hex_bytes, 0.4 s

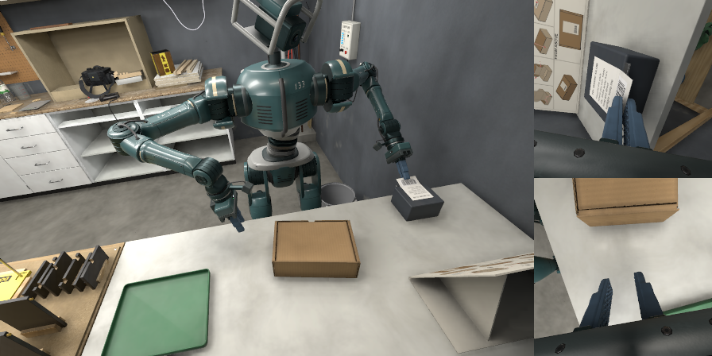R -140 568 518, 25 97 -3, 8 -5 -100, 30. L 473 622 748, 10 62 -78, -7 79 61, 4. Base. Camera 711, -6 61 79, 100 10 0

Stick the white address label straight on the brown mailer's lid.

800800800800800800BB57AC5E06327DB82582AFFF8038007FD
